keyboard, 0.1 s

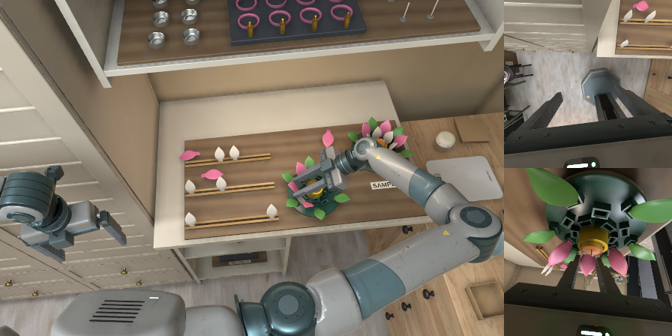R 100 1056 540, -75 66 -8, 11 0 -99, 38. L -396 798 267, 0 100 0, 97 0 26, 128. Base. Camera 1120, -4 86 50, 100 4 0

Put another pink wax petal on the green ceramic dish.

R> x2
